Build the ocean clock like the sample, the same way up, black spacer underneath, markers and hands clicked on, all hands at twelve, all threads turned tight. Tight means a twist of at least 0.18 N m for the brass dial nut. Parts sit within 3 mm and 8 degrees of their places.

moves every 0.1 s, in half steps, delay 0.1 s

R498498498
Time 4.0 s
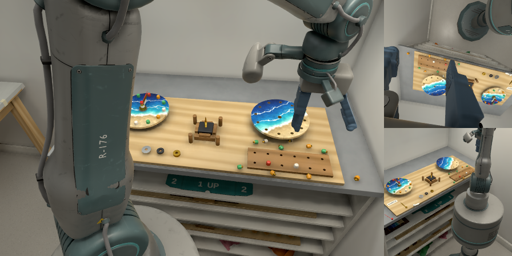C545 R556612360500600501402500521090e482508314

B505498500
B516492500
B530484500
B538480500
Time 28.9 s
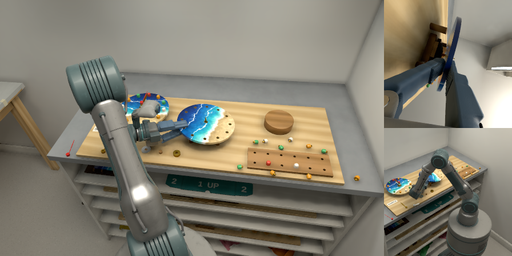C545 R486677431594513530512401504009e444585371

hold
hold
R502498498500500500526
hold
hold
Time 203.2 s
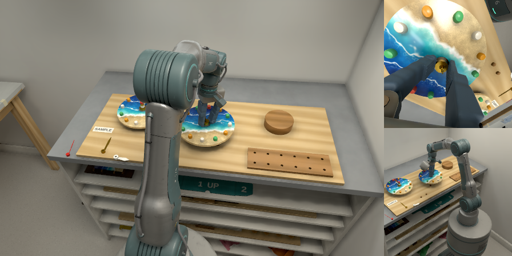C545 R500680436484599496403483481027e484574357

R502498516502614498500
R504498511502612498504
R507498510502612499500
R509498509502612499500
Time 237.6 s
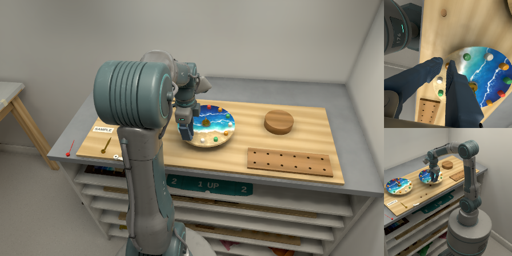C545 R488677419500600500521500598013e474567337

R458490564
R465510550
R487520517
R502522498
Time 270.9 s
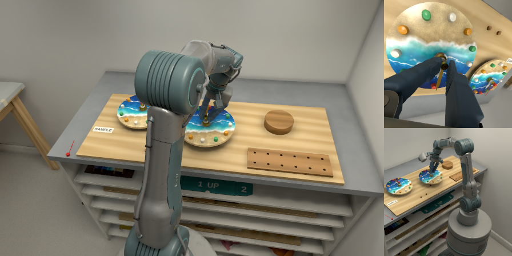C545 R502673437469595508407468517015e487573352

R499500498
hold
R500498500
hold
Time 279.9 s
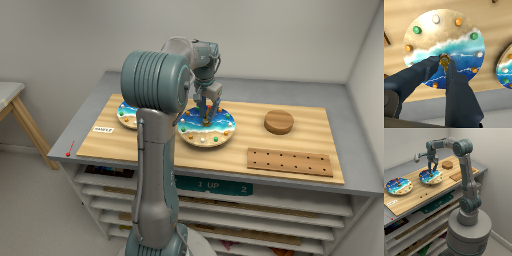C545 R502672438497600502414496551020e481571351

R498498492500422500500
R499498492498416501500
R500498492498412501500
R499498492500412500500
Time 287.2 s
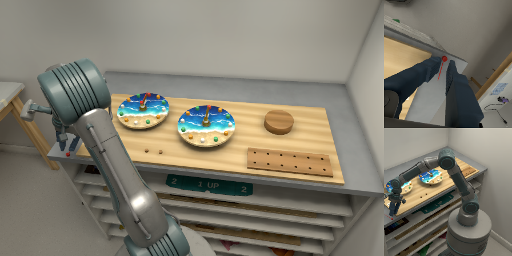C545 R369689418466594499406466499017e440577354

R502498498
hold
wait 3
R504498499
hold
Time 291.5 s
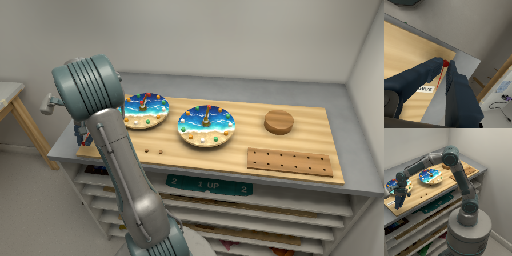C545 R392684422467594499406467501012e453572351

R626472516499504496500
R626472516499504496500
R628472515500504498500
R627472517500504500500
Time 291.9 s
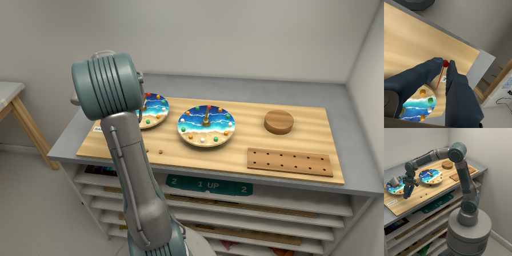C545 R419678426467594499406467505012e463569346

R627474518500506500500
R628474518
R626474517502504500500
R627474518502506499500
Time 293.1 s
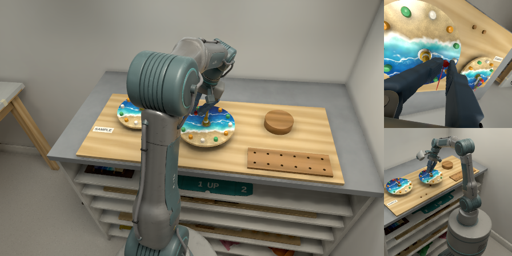C545 R498666438464593508408464514012e487572352

R518522502
R499514498
hold
hold
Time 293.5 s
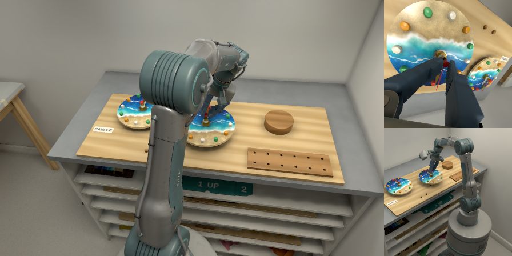C545 R502670439464593507408464515012e488573354

hold
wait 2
R496498500
hold
hold
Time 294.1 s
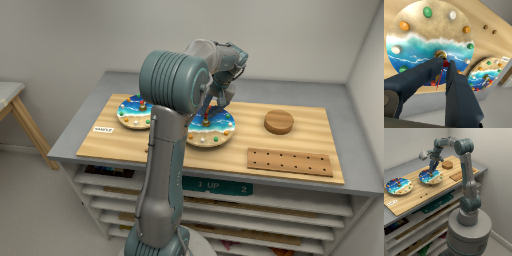C545 R502670439465593507408464515012e488573354

hold
R501500497
R501504497
R499504498
R499502498
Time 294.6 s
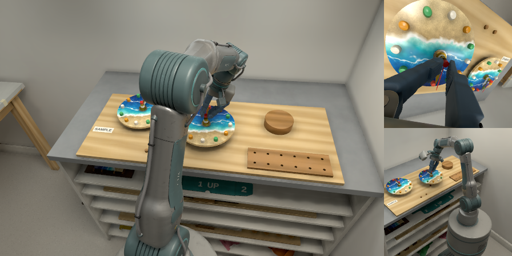C545 R502671439465593507408464515012e488574354

R499500498
hold
hold
R500498500
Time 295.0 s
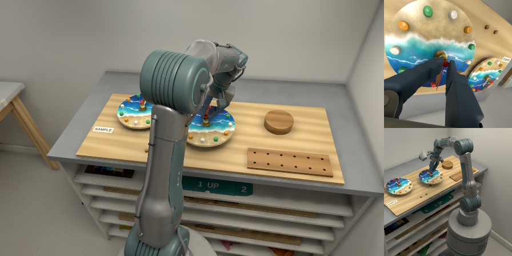C545 R502672439465593507408464515012e489574354

hold
R497500499
hold
hold
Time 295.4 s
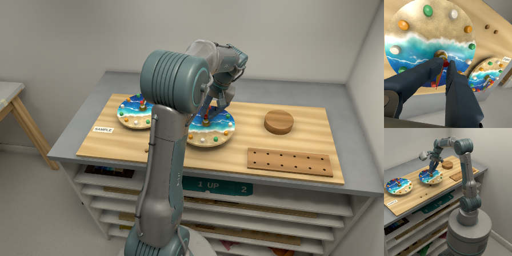C545 R502672439465593507408464515012e489574354

hold
R499498498494504500500
R499500498492508501506
R497500499494508500500
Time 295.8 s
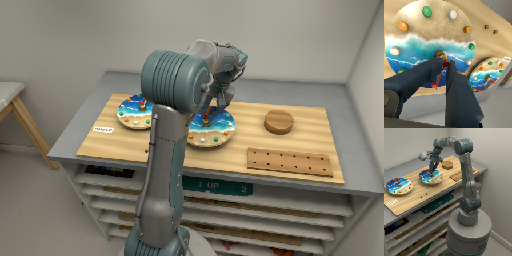C545 R502672439464593505409464519012e489574356

hold
hold
hold
R499494498
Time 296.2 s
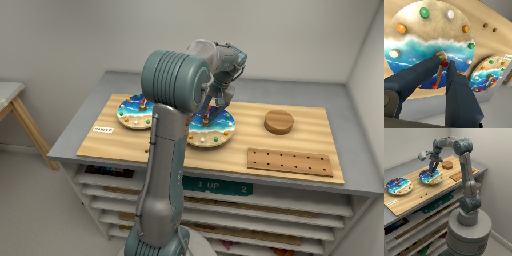C545 R502672439465593505409464521018e489574356

R497490499501500497500
R497486499499498483500
R498484496497496468500
R501486491496494457500
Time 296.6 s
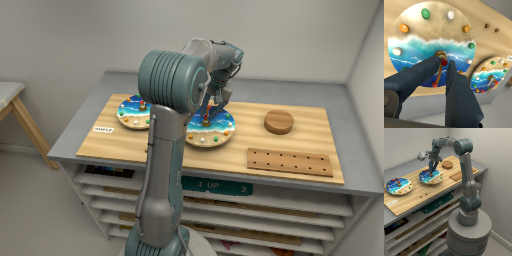C545 R502670439475597504405475520018e485573354

R503490484495494455500
R501494489496496472500
R501496496500498490500
hold
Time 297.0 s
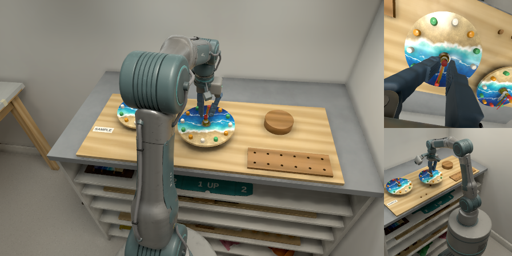C545 R502669437497600501402497517018e481571351

hold
R476496501
R460496505500502500500
R492498510500512500500
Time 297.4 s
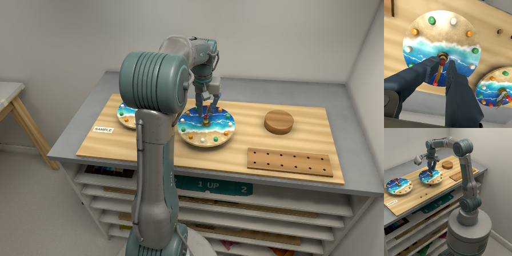C545 R498669438497600501402497518018e479571350

R541498514500522500500
R567498516500528500500
R564500514500526500500
R538518506500516500500
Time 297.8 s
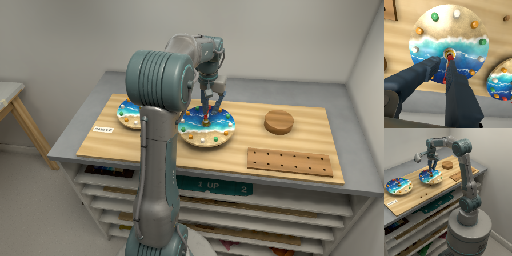C545 R509669441496600501406496535018e483573355

R513532501502504499500
R498524501502490499500
R494506502502482499500
R494498502500480500500
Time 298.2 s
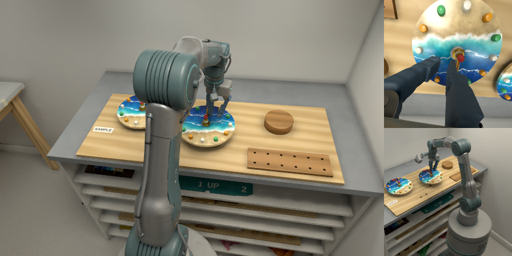C545 R510674442496600501405496531018e485574357

R496498501500482500500
R496498501500486500500
R496498501500488500500
hold
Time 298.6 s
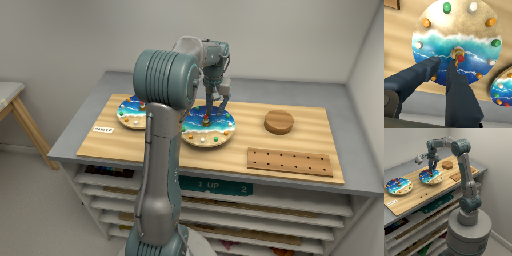C545 R510674443496600501402496520018e485574358

hold
hold
R500496498
R499492496500502500500
R499486496500506500500
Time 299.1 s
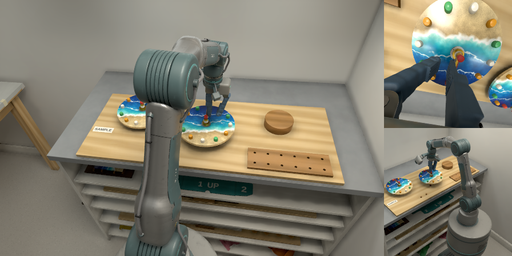C545 R510674443496600501402496519018e484574358

R500476498
R496468499
R473476498500496500500
R454490497500490500500
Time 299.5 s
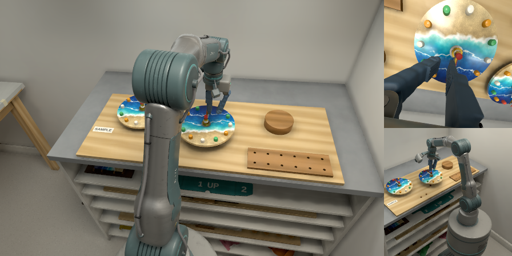C545 R509669443496600501402496521018e483573356

R458498477
R477498460
R494496467
R499498486500500500500
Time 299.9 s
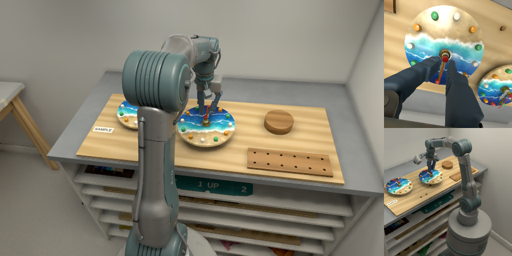C545 R502669437496600501402496517018e480571350

hold
hold
R506498523500494500500
R511502545500490500500
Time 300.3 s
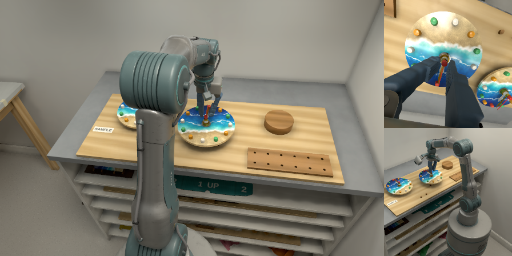C545 R502669437496600501401496517018e481572352

R509520537
R502532512500500500500
R502522498502510500500
R504504497502516500500
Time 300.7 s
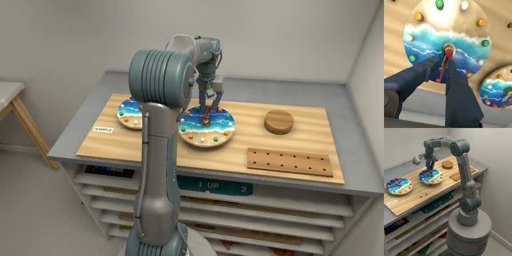C545 R504674444496600500401496514018e482574358

R504498497502516500500
R502498498500510500500
hold
R500496498
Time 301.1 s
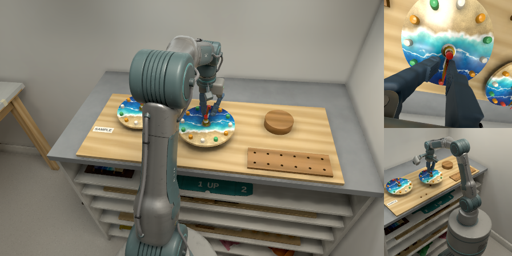C545 R504674444496600501403496523018e483574358

R499492498500496500500
R498486499500494500500
R498476499
R497470495502498500500
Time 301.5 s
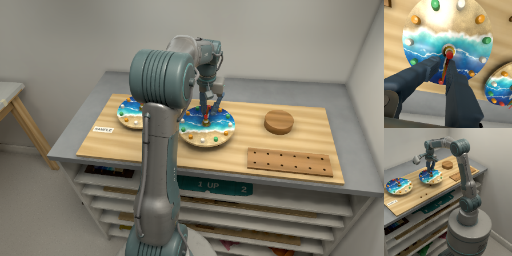C545 R504672444496600500402496521018e482574357

R491478471502494500500
R485490452500492500500
R488496462
hold
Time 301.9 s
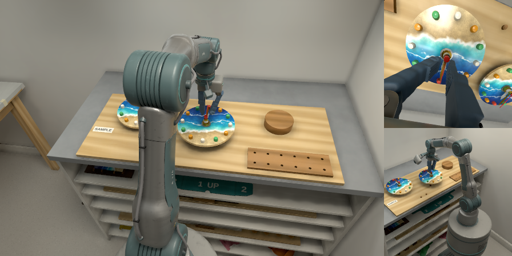C545 R502669437496600501402496517018e480571350

hold
hold
R504498524500494500500
R511500545500490500500
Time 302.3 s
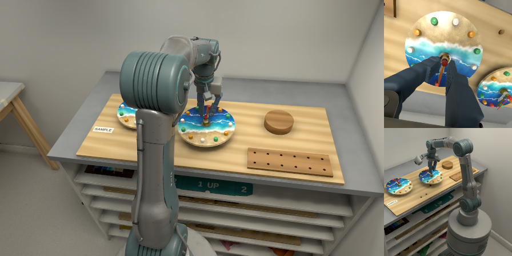C545 R502669437496600501401496517018e481572352

R508518537
R504532512
R502522498502508500500
R503506495502516500500
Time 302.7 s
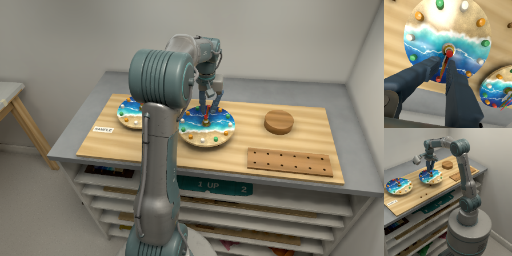C545 R504674444496600500401496513018e482574358

R504498497500518500500
R502498498500516500500
R501498498500510500500
hold
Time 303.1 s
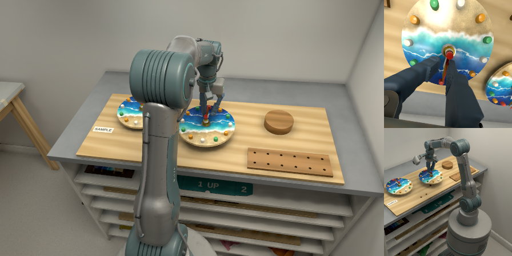C545 R505674444496600501403496525018e483574358

R499498498500502500500
R499496498
R498492499500496500500
R498486499500492500500
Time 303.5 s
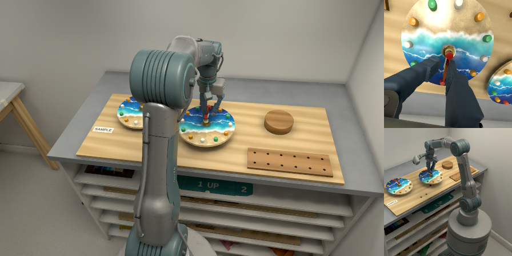C545 R505674443496600501404496526018e483574358

R498476499
R498470494
R491478473502492499500
R484490453500488500500
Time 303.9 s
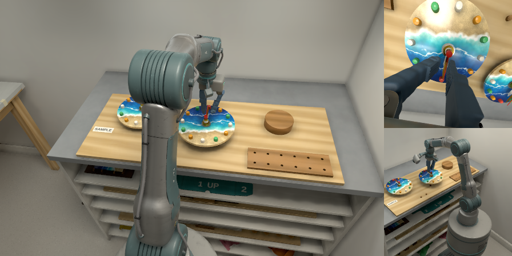C545 R504669443496600501403496523018e482573354

R487496462500490500500
R495498485
hold
hold
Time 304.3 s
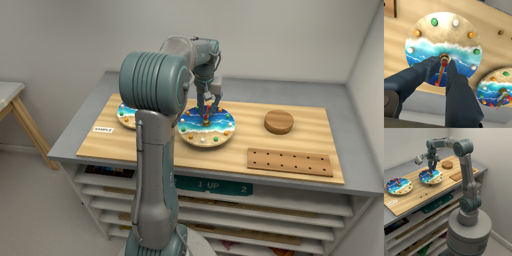C545 R502669437496600501401496517018e480571350

R511500496
R521500494
R517502495
R506502497
